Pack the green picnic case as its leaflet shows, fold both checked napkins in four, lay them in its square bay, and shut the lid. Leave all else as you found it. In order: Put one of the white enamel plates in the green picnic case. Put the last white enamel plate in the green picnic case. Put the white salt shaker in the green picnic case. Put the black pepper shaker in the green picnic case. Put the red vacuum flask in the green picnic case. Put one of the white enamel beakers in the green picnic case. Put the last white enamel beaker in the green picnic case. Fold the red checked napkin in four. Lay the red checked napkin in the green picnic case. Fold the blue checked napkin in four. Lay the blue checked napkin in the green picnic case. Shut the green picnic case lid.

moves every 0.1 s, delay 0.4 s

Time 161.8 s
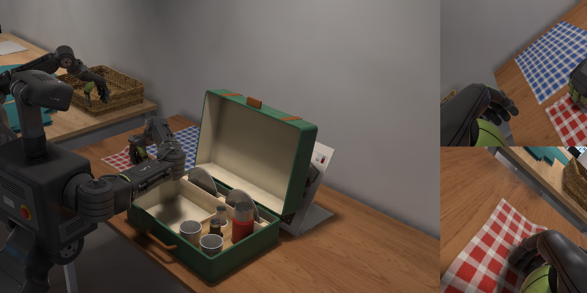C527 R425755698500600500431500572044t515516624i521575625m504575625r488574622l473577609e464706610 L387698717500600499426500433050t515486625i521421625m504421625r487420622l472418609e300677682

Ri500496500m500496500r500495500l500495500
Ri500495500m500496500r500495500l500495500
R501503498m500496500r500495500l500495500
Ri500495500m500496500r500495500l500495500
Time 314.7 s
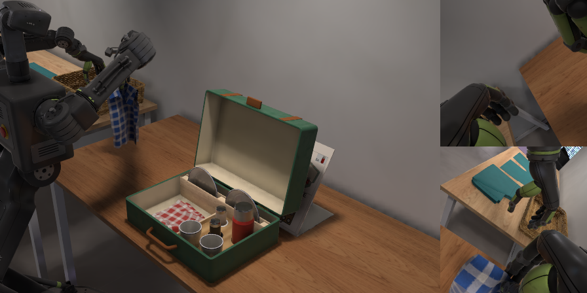C527 R407685727500600500433500574000t516534624i522549625m504549626r487547622l472549610e439624638 L378691753500600500426500433050t515486624i521421625m504420625r487420621l472418609e284654739

hold
hold
hold
hold
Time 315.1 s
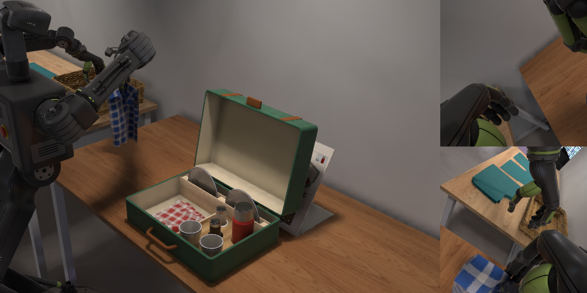C527 R407685727500600500433500574000t516534624i522549625m504549626r487547622l472549610e439624638 L378691754500600500426500433050t515486624i521421625m504420625r487420621l472418609e284654739

hold
hold
hold
hold
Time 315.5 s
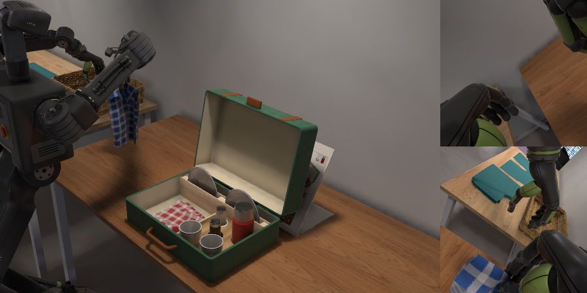C527 R407685727500600500433500574000t516534624i522549625m504549626r487547622l472549610e439624638 L378691754500600500426500433050t515486624i521421625m504420625r487420621l472418609e284654739

hold
hold
hold
hold
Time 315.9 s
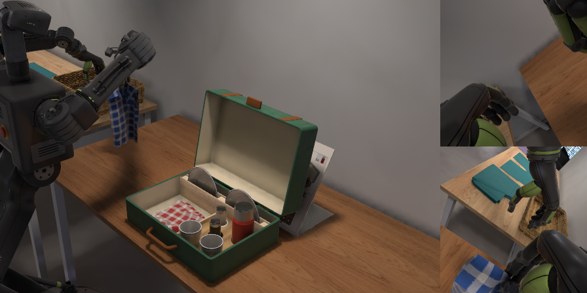C527 R407685727500600500433500574000t516534624i522549625m504549626r487547622l472549610e439624638 L378691754500600500426500433050t515486624i521421625m504420625r487420621l472418609e284654739

hold
hold
hold
hold
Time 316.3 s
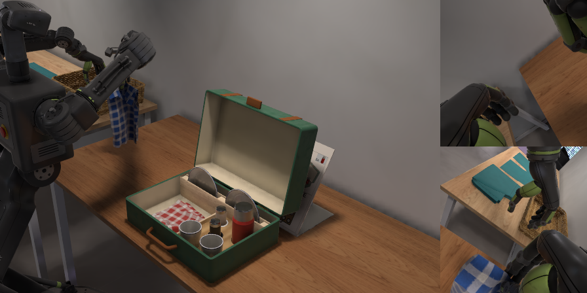C527 R407685727500600500433500574000t516534624i522549625m504549626r487547622l472549610e439624638 L378691753500600500426500433050t515486624i521421625m504420625r487420621l472418609e284654739

hold
hold
hold
hold
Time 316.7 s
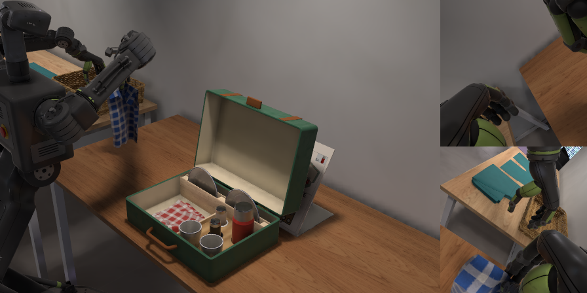C527 R407685727500600500433500574000t516534624i522549625m504549626r487547622l472549610e439624638 L378691753500600500426500433050t515486624i521421625m504420625r487420621l472418609e284654739

hold
hold
R499501493501497500500
R500505487501493500500
